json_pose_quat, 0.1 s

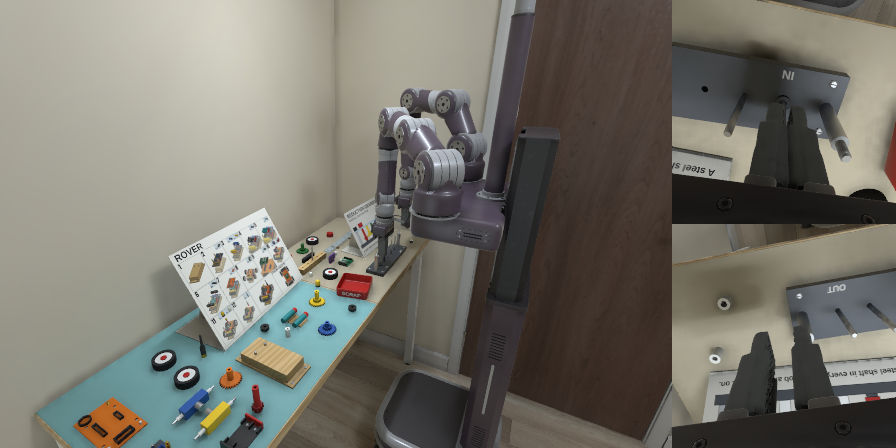R 286 -282 125, 0 0 -100, -1 100 0, 18. L 301 -67 73, 0 1 -100, 1 100 1, 5. Base. Camera -136 1054 684, 46 -80 -38, -87 -49 -1
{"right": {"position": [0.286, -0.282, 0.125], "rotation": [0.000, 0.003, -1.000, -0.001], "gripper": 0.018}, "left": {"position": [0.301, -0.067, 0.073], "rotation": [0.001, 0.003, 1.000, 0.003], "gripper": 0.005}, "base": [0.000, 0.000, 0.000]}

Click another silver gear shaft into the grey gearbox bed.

{"left": {"position": [0.301, -0.066, 0.068], "rotation": [0.002, 0.003, 1.000, 0.003], "gripper": 0.000}}
